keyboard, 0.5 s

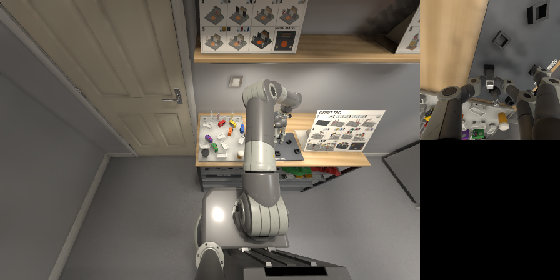R 430 815 596, -11 99 -10, 32 -6 -95, 12, tips 0 -19 175, 30 94 177, 0 16 177, -30 95 176. Base. Camera 895, 0 84 55, 100 0 0

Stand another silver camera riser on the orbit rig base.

> f1 z15 thumb 0 -22 5 index 0 15 -8 middle 0 29 9 ring 0 14 -7
